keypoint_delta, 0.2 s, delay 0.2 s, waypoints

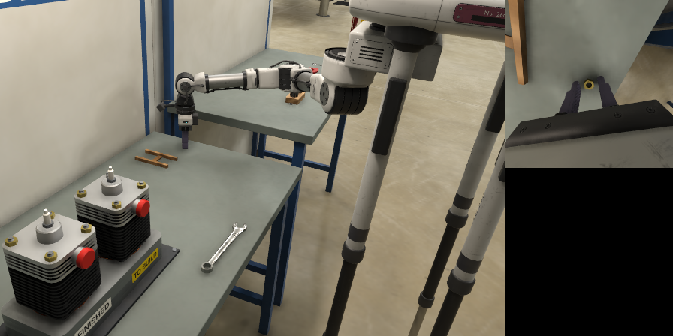R -191 681 1401, 0 100 0, -16 0 99, 32. Base. Camera 695, 4 48 88, 100 -8 0

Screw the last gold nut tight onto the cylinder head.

R500499499495501534505500470 B499500500
